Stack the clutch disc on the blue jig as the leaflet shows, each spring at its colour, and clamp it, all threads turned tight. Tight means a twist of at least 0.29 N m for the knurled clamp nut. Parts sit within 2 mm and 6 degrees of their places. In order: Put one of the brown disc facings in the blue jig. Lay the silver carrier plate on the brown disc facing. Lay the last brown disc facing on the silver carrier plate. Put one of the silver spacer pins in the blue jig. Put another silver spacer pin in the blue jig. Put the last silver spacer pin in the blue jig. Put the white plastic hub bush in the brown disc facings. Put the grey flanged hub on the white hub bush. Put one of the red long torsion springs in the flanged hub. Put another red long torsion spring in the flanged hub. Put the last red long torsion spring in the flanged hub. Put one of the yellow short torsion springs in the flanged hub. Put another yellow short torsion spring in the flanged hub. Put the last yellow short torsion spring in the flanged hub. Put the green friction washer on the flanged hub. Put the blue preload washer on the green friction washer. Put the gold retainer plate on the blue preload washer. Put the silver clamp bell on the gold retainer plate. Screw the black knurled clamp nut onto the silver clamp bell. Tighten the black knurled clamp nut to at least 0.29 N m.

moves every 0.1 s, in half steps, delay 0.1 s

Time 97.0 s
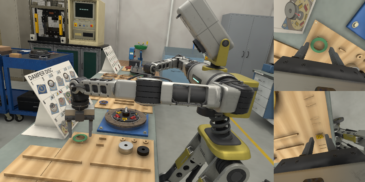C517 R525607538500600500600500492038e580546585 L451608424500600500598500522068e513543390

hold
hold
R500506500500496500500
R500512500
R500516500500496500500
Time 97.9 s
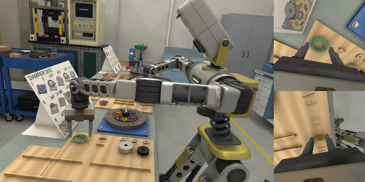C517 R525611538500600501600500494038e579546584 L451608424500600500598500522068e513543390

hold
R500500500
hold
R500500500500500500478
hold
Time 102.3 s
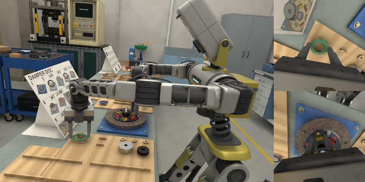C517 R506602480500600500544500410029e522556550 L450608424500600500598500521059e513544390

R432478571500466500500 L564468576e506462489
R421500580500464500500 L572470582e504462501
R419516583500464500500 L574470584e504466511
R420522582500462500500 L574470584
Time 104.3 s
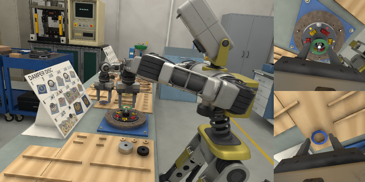C517 R458610530500600500596500473064e525555555 L495594475500600500598500521059e515529407

R500500500 L500528500
L500520500
L500518500
L500518500
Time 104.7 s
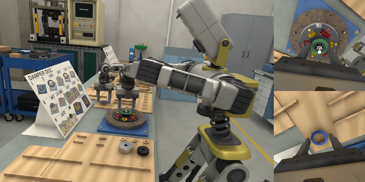C517 R458611530500600500596500473064e525555555 L495600475500600500598500521059e515532407

hold
hold
L500500500
hold
R500500500500500500482 L498500499502500501510
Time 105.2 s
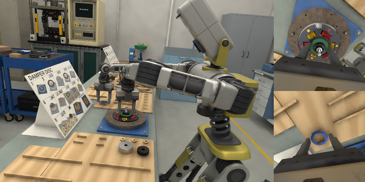C517 R458611530500600500596500473064e525555555 L495603475500600500598500521059e514534407

L498500499500500500506
hold
L502500501500500500500
R500498500
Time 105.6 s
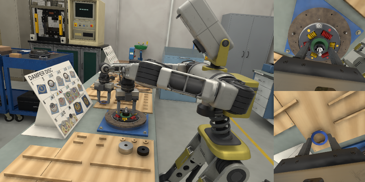C517 R458611530500600500596500473055e525555555 L495603475500600500598500521065e514534407

R500484500 L500494500
R502470494 L499486494500498500505e503484497
R524466465 L502476466500492500500
R547468433 L505472434500486500500
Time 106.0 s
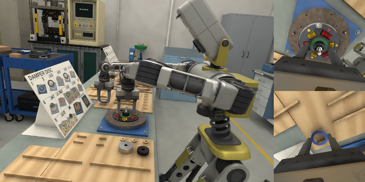C517 R458608530500600500596500473055e525554555 L495601475500600500598500522065e515532407

R558468413 L505486409500482500500
R562468409 L507506397500482500500e510490402
R562468409 L508516393500482500500e517492400
R562468409 L508514393498482499500e524496401
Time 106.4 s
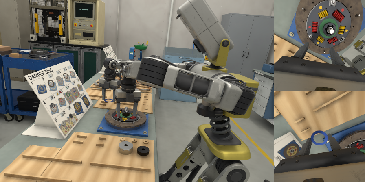C517 R469601513500600501596500473055e526552556 L496599457499600500594500533070e516528389

R564468410 L506514391498480499500e531500406
R564470410 L506516391498480499500e536504408
R562472409 L508516393500482500500e542506411
R561478410 L508516395500482500500e548510413
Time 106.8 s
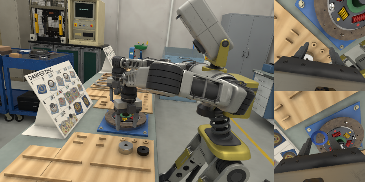C517 R483594493500600500596500473055e523551552 L498602433499600500588500547070e522528368

R552490424 L505516411498482499500e543508432
R541502441 L505514431498484499500e535508451
R522504467 L502506463498490499500e519502477
hold
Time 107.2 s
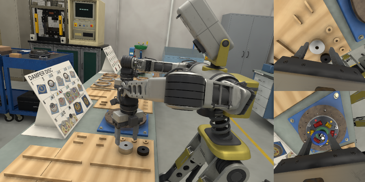C517 R494591477500600501596500473055e518550543 L499605414500600500582500558070e531530352

L500500500
R499500502
hold
hold
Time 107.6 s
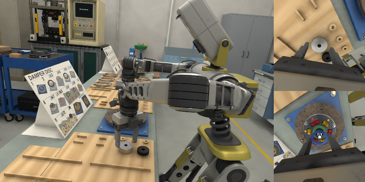C517 R495591475500600500596500473055e517550542 L499606412500600500581500559070e532530352

R500514500
R500530500
R500536500e503510505
R502534501
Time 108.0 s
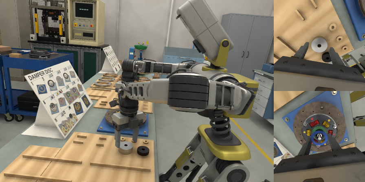C517 R495596475501600500596499473055e517552542 L499606412500600500581500559070e532530352

R500526500499500502500
R500522500
R500518500
R500516500
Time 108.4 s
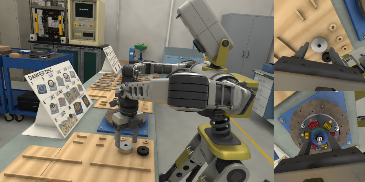C517 R495601475500600500596500473055e518554543 L499606412500600500581500559070e532530352

R500510500
hold
hold
hold
R500500500500500500510
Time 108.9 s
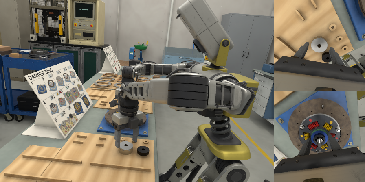C517 R495603475500600500596500473055e518555543 L499606412500600500581500559070e532530352

R500500500500500500506
hold
hold
R500488500
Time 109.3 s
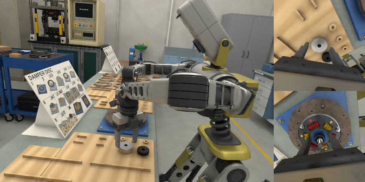C517 R495603475500600500596500473061e518555543 L499606412500600500581500559070e532530352

R500464500
R501460524500502500516
R497480570
R496502606500504500500
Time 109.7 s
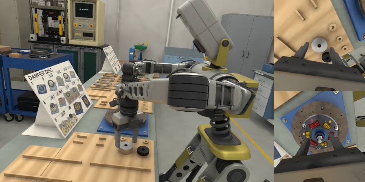C517 R495597477500600500596500472077e519552545 L499606412500600500581500559070e532530352

R496510616500504500500
R496512616500504500500
R496512616501504498500
R497514617501504498500
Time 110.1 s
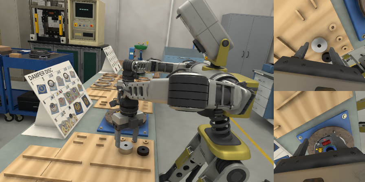C517 R494599501499600499595500470077e532553563 L499606412500600500581500559070e532530352

R497514617500504500500
R497512617502504501500
R497512617503504500500
R496512616500504500500
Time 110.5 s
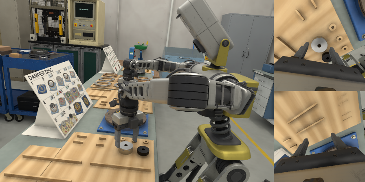C517 R494601526500600500594500467077e548552575 L499606412500600500581500559070e532530352

R496512616500504500500
R497512617500504500500
R496512616500504500500
R496512616501504498500
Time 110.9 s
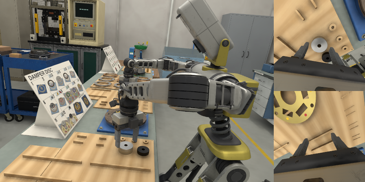C517 R493604552500600499593500464077e560550580 L499606412500600500581500559070e532530352

R494512617503504500500
R498512607502504501500
R499512590502504501500
R499508558502504501500
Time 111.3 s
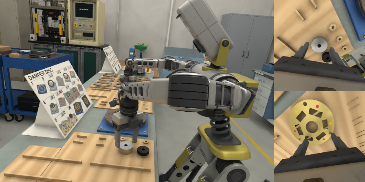C517 R493607577500600499592500461077e564550582 L499606412500600500581500559070e532530352

R498504524
hold
hold
R500506500
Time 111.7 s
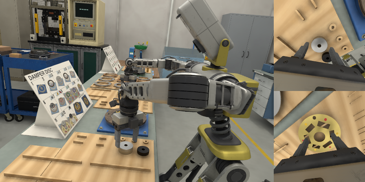C517 R492608584500600500592500460077e565550582 L499606412500600500581500559070e532530352

R500512500
R500512497
R500510497
R500506500
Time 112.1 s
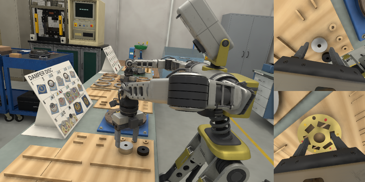C517 R492610584500600500592500460077e564550582 L499606412500600500581500559070e532530352

hold
hold
R500500500500500500485
hold
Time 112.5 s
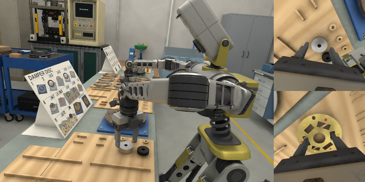C517 R492610584500600500592500460077e564551582 L499606412500600500581500559070e532530352

hold
hold
R500492500
R500478500
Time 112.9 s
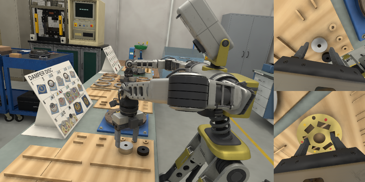C517 R492610584500600500592500460072e564551582 L499606412500600500581500559070e532530352

R501468477500494500500
R501472436500486500500
R502476406500480500500
R503478396500476500500e488494498
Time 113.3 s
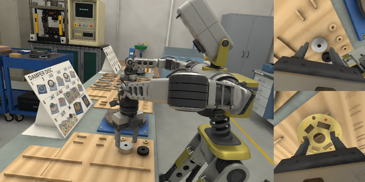C517 R492605575500600500594500466072e565550582 L499606412500600500581500559070e532530352

R503480396498476499500e477494494
R503480396498478499500
R504480397500478500500
R504480397500476500500
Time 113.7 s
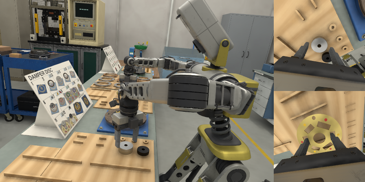C517 R493601553500600500599500483072e560549581 L499606412500600500581500559070e532530352

R503480399498476499500
R501480398498478499500
R503480396500478500500
R503480396499476502500e440498463
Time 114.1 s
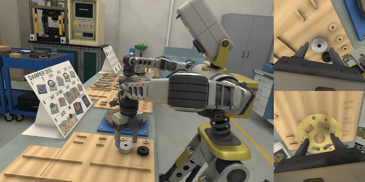C517 R494597530500600500600500501072e550550576 L499606412500600500581500559070e532530352

R504480397499476502500e441492462
R504482397498478499500
R503482399498478499500
R501482398500478500500
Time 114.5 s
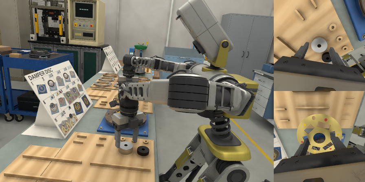C517 R494593508500600500598500518072e537550568 L499606412500600500581500559070e532530352

R503486396500476500500 L500500500
R504494394500476500500
R505500403499478502500
R502502416499478502500
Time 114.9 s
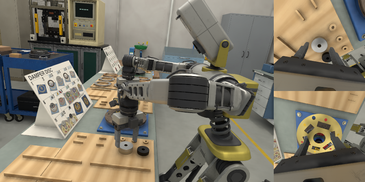C517 R495591485500600500594500535072e523549553 L499606412500600500581500559070e532530352

R501502442500482500500
R502500473
hold
hold
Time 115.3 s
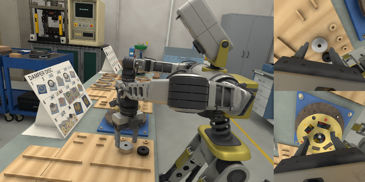C517 R495591475500600501590500544072e517549542 L499606412500600500581500559070e532530352

hold
hold
R502514501 L499510502
R502528501 L497520500
R499534502 L498526499
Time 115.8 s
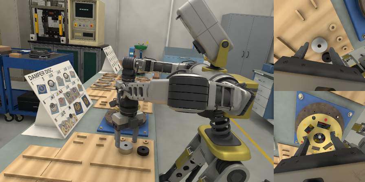C517 R495592475500600500590500544072e517550542 L499606412500600500581500559070e532531352

R499530502 L500522500
R502526501 L502514501
R500520500
R500518500 L500500500
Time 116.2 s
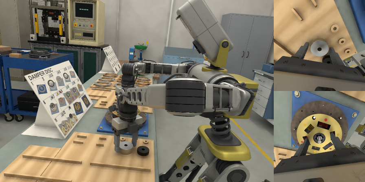C517 R495600475500600500590500544072e518553543 L499611412500600500581500559070e531533352

R500516500
R500510500
hold
hold
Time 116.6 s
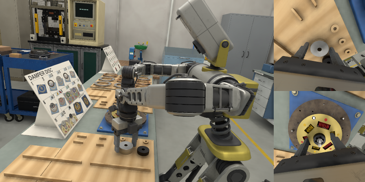C517 R495603475500600500590500544072e518555543 L499611412500600500581500559070e531533352

R501500498500500500510 L500500500500500500478
R501500498500500500505
hold
hold
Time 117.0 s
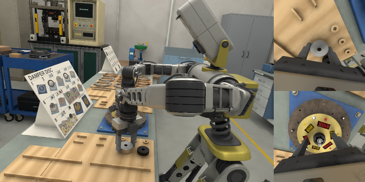C517 R495603475500600500590500544077e518555543 L499611412500600500581500559057e531533352

L500496500
R500494500 L500482500
R501484508 L499466507
R505470541 L497460542e483474527
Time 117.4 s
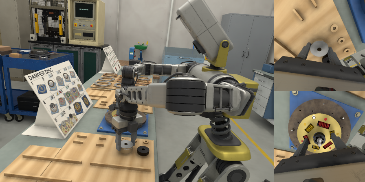C517 R495602475500600500590500544077e518555543 L499608413500600500581500559057e531532352

R509462580 L495462579e463472558
R513470607 L494464599e456476575
R516482616 L494464601e460482581
R516486616 L493462603502500501500e464482585
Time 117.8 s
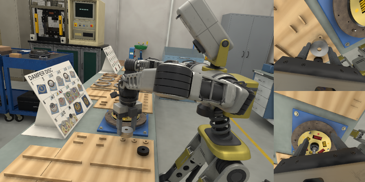C517 R498596493500600500590500544077e525551556 L498600429500600500581500559057e525527363

R516490616 L495464604e470482587
R516490616 L495464604
R516488616 L494464601
R516490616 L493470603
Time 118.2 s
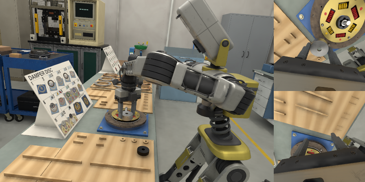C517 R501593519500600500590500544077e544549573 L497592452500600500581500559057e518524382

R514490615 L494478601e493496597
R513490598 L495488589e497502586
R510492576 L495498566e501504565
R505496541 L496502536
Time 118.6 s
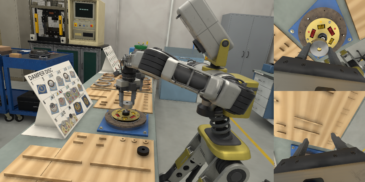C517 R504591541500600500590500544077e562547581 L496588472500600500581500559057e516523402

R501500514
L500500500
R500500500500500500500
hold
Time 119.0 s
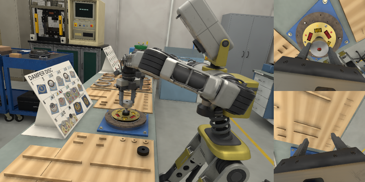C517 R505591545500600500590500544077e566547582 L495589475500600500581500559057e517524407

hold
L498520499
L497538500
L499538502
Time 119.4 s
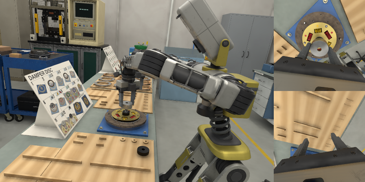C517 R505591545500600500590500544077e566547582 L495592475500600500581500559057e516525407

L502524501
L501518498
L500518500
L500520500
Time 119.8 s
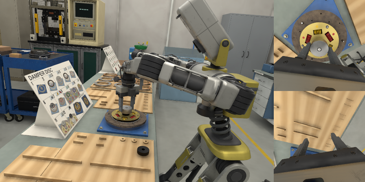C517 R505591545500600500590500544077e566547582 L495597475500600500581500559057e515528407

L500518500
L500510500
hold
hold
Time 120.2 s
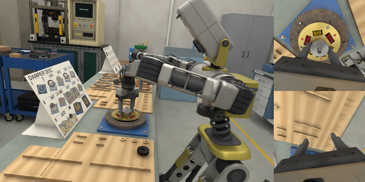C517 R505591545500600500590500544077e566547582 L495600475500600500581500559057e515530407

L500502500500500500510
L500502500500500500509
hold
hold
L500484500
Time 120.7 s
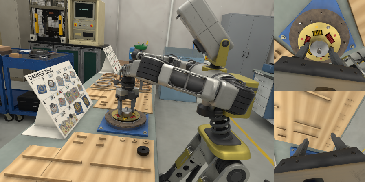C517 R505591545500600500590500544077e566547582 L495601475500600500581500559066e515530408

L500460500
L505448481500486500494e507464479
L515454450500462500500e509456448
L524474424500446500500e511462424
